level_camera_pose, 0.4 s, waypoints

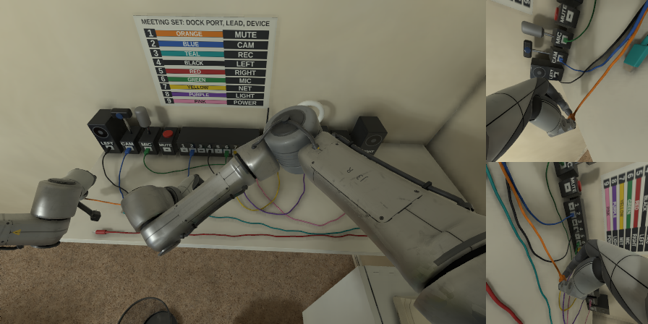R -102 571 364, 63 77 7, -10 -1 99, 2, tips 16 37 134, 17 63 136, 7 48 70, -11 45 61. L -517 571 383, -64 77 5, -7 0 -100, 2, tips 16 -36 135, 19 -62 136, 7 -47 71, -11 -44 62. Base. Head 0 47. Camera 632, 0 73 68, 100 0 0
R475643341563577507490499599002t500500500i500500500m500500500r500500500 L371643346436577505493500400002t500500500i500500500m500500500r500500500 B500500500 E500500

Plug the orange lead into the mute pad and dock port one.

R474633333564577508487500599000t504532486i507467483m500501498r500502499 L372633338436576507490500400000t504467486i504530485m500499496r500498498
